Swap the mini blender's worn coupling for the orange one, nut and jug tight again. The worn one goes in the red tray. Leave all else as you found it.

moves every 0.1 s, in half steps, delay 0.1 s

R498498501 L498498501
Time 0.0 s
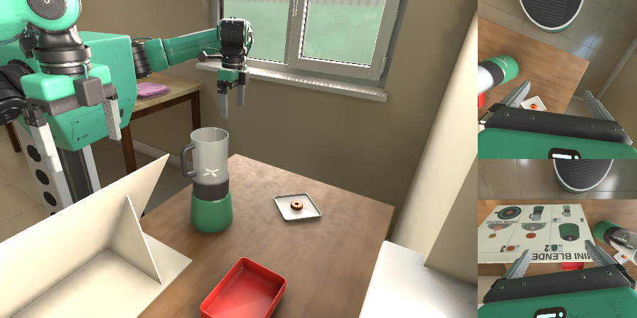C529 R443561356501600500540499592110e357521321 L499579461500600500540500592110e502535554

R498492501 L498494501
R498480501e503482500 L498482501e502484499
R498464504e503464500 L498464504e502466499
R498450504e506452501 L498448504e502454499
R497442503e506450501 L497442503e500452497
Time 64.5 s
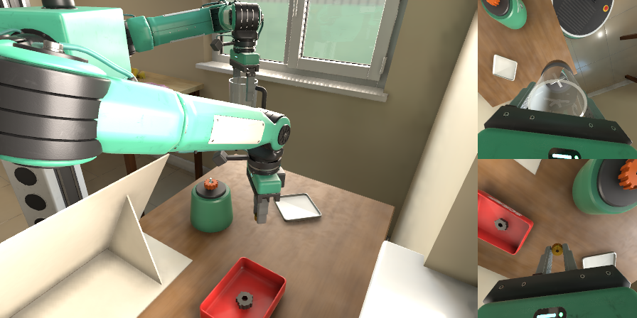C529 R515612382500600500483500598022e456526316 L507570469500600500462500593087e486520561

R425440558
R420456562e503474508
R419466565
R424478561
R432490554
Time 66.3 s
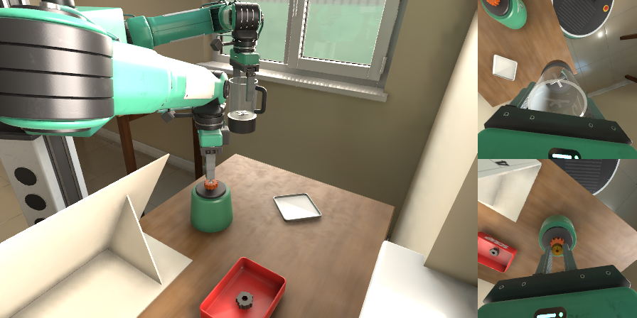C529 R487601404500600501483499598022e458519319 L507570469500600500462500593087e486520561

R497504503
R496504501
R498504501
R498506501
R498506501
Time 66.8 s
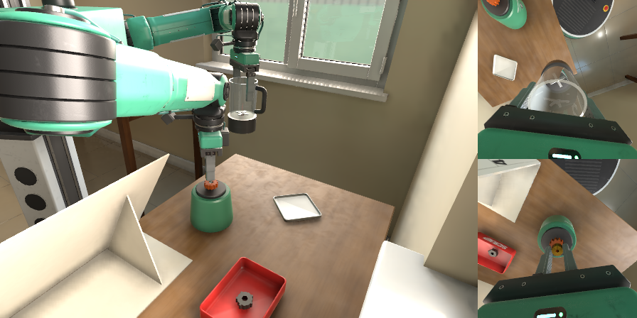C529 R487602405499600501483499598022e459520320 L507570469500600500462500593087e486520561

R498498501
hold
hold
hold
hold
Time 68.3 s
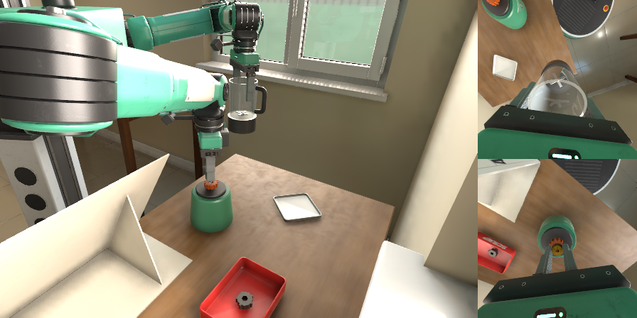C529 R487602405500600500483500598022e459520320 L507570469500600500462500593087e486520561

R497502497
R499502498
hold
R500502500
R498502501
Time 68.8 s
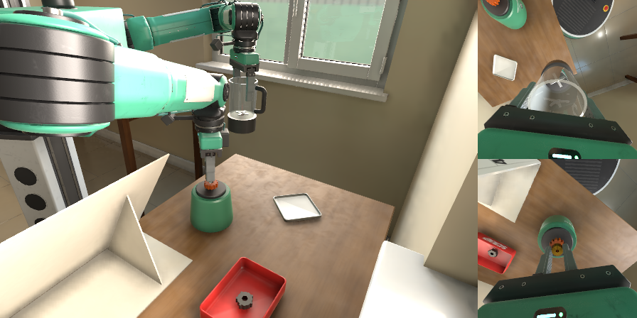C529 R487602404499600501483499598022e458520319 L507570469500600500462500593087e486520561

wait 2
R498504501
R499506503
R499508503
R499512503
R498498501500500500500
hold
R499498503
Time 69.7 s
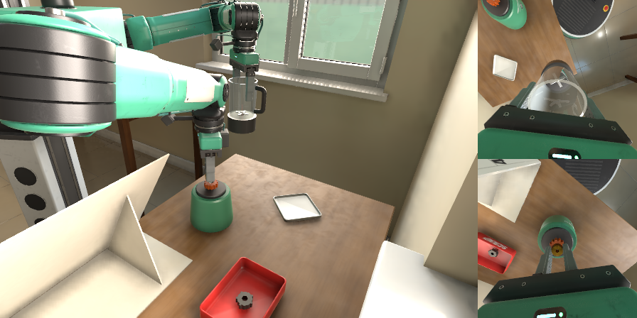C529 R487603404500600500483500599022e459520320 L507570469500600500462500593087e486520561

hold
hold
hold
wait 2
R496500501
R496504501
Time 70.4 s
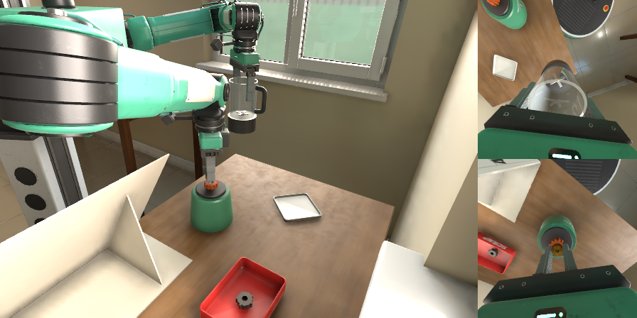C529 R487603405500600500483500598022e459520320 L507570469500600500462500593087e486520561

R496506501
R496508501
R498498501
hold
hold
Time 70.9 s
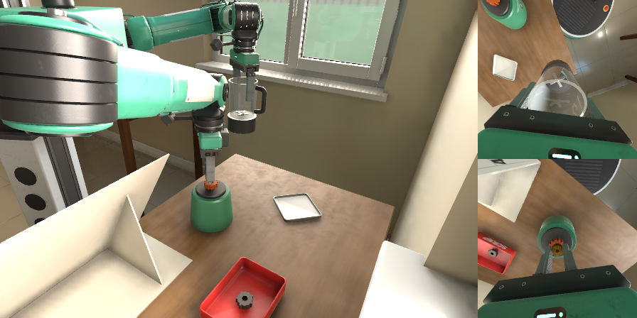C529 R487603405500600500483500598022e459520320 L507570469500600500462500593087e486520561

hold
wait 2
R496498499
R497496499
R497496499
hold
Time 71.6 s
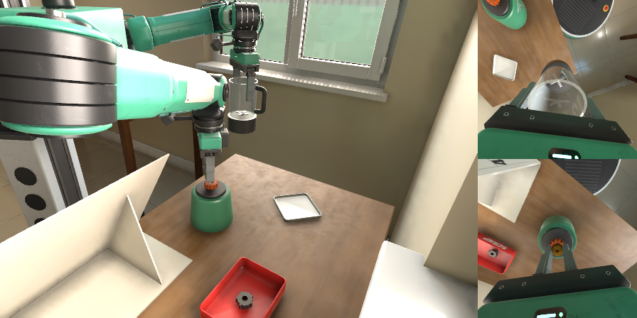C529 R486603404500600500483500598022e459521319 L507570469500600500462500593087e486520561

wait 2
R498500501
R498502501
R498504501
R498506501
R498508501
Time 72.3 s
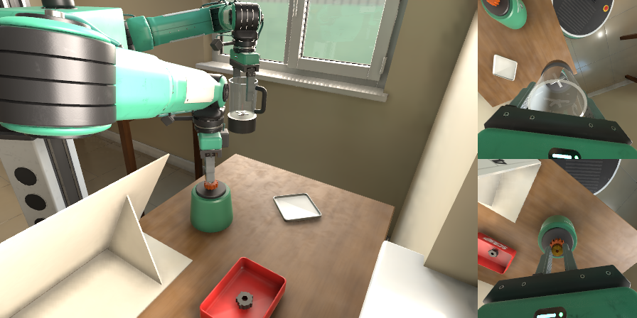C529 R486603404500600500483500598022e458521319 L507570469500600500462500593087e486520561

R498498501
hold
hold
hold
hold
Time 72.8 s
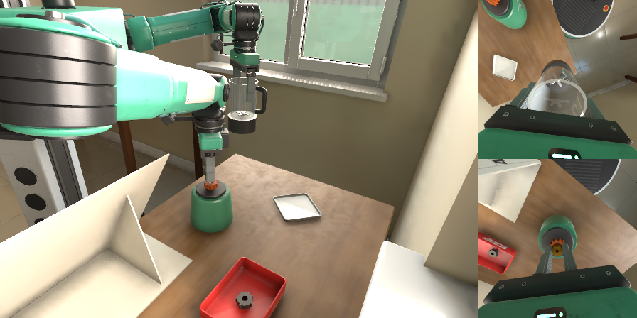C529 R487603404500600500483500598022e458521319 L507570469500600500462500593087e486520561

hold
hold
R498502501
R498504501
R498506501
hold
R498504501
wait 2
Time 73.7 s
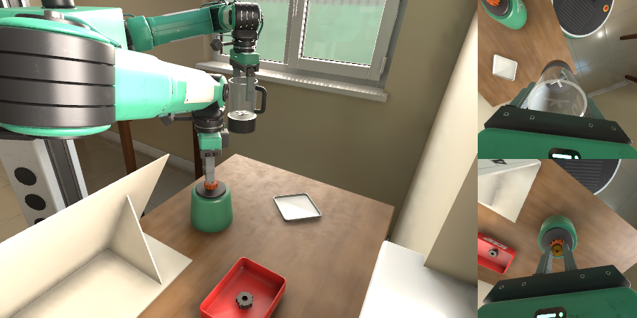C529 R487603404500600500483500598022e458521319 L507570469500600500462500593087e486520561

R500504500
hold
R497504499
R496504499
hold
R496504501
R497504503
R495504504
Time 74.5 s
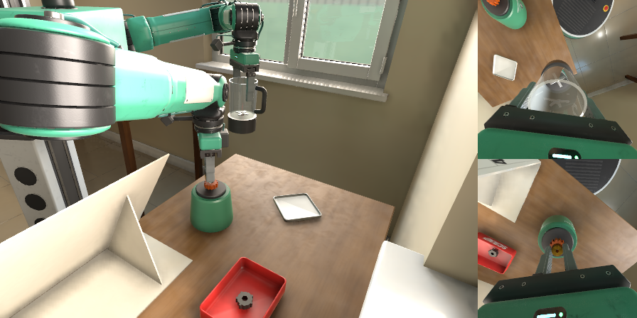C529 R486603404500600500483500598022e458521319 L507570469500600500462500593087e486520561

R497504503
R499504503
R501504504
hold
R502504499
hold
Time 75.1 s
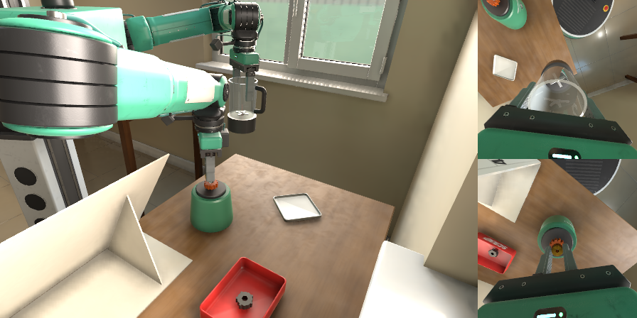C529 R487603405499600500483500599022e459521320 L506570469500600500462500593087e486520561

R503504497
R501504496
R498502494
R496498499
R496500501
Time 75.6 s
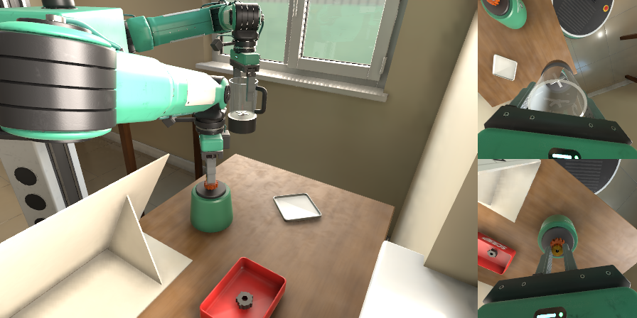C529 R487603404499600501483499598022e458522319 L507570469500600500462500593087e486520561

R496502501500500500500
R498504501
R498506501
R498506501
R497504499
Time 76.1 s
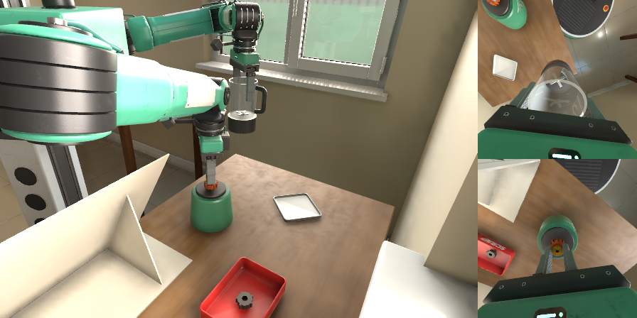C529 R487605404500600501483499599022e459522319 L507570469500600500462500593087e486520561

R497506499
R497508499500500500500
R498508501
R498506501
hold
R498504501
hold
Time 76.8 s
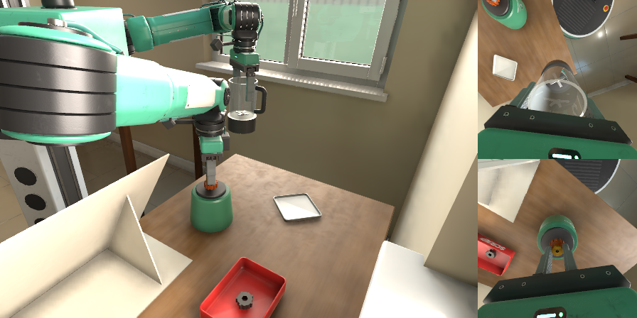C529 R487605404500600501483499599022e459522319 L507570469500600500462500593087e486520561

R498498501
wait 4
R498500501500544500500
R498502501500588500500
R498502501500610500500e504502505
R498504501500614500500
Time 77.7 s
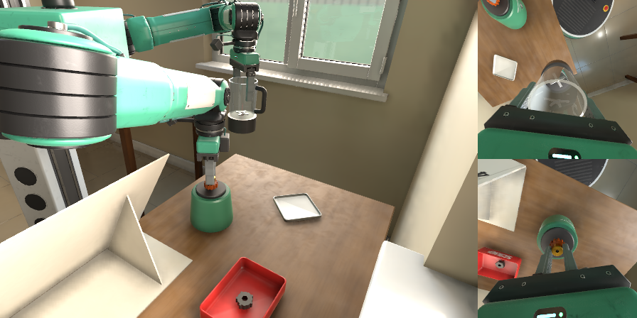C529 R487605404500600501513499599022e458523319 L507570469500600500462500593087e486520561

R498504501498616501500
R498504501498616501500e506506504
R498504501500616500500
R496504501500616500500e500504500
R496504501500616500500
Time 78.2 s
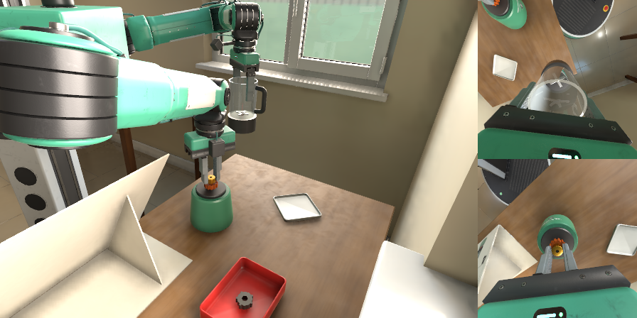C529 R487605404500600501591500541022e459523319 L507570469500600500462500593087e486520561

R496504501498616501500
R496504501500618500500e503502501
R496504501500616500500
R497504503500616500500
R497504503498616501500e505506502
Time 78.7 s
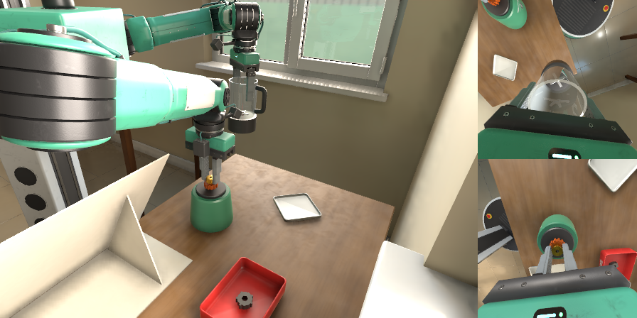C529 R487605404500600501581501442022e458524319 L507570469500600500462500593087e486520561

R497504503500616500500
R497504503500616500500e503502501
R499504503500616500500
R499504503500616500500
R499504503500618500500e506504504
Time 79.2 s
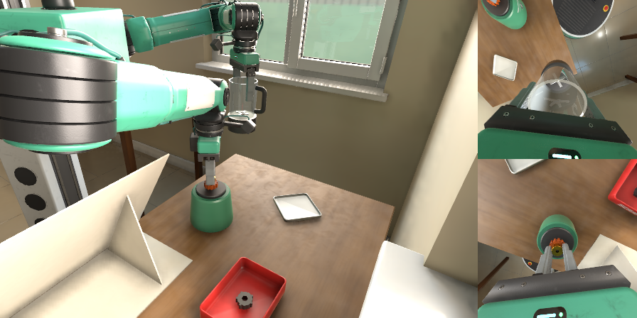C529 R487605404500600501492501400022e458524319 L507570469500600500462500593087e486521561

R499504503500616500500
R499504503500616500500
R499504503500616500500e503506503
R499502503500614500500
R499502503500606500500
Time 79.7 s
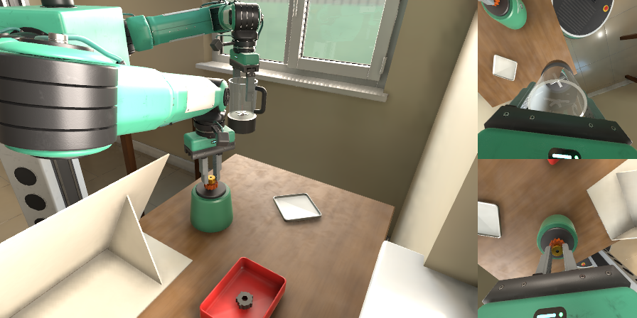C529 R487605404500600501410500456022e459525319 L507570469500600500462500593087e486520561

R499500503500564500500
R499498503500516500510
R499498503500476500509e504494505
R498498501500448500500
R496496501500418500500
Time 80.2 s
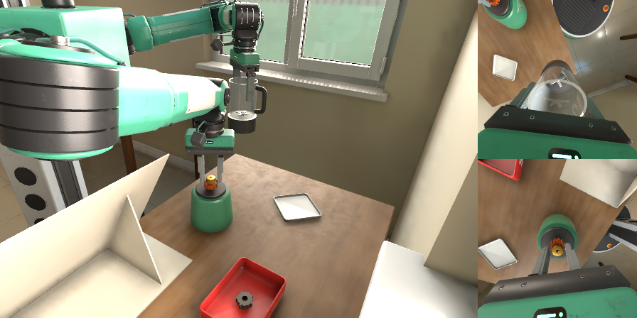C529 R487605404500600501400500495031e459525319 L507570469500600500462500593087e486520561

R496496501500396500500e500496500
R498498501500388500500
R498498501500386500500
R498496501500384500500e503498501
R498498501502384499500
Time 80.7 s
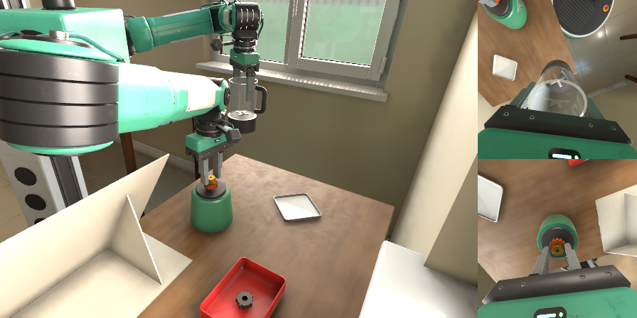C529 R487605404500600501440501420031e459525319 L507570469500600500462500593087e486521561

R498498501502384499500
R496500499500386500500e501498502
R498498501500386500500
R499498503500384500500
R498498501500384500500e503498503
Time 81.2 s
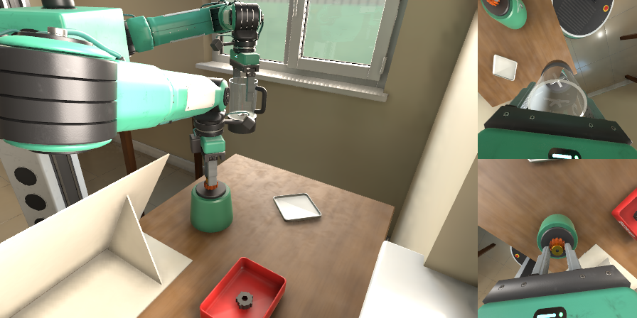C529 R487605404500600501538501408031e458524319 L507570469500600500462500593087e486521561

R498498501500384500500
R498498501502384499500
R498500501502384499500e501500502
R498498501500386500500
R498498501500384500500
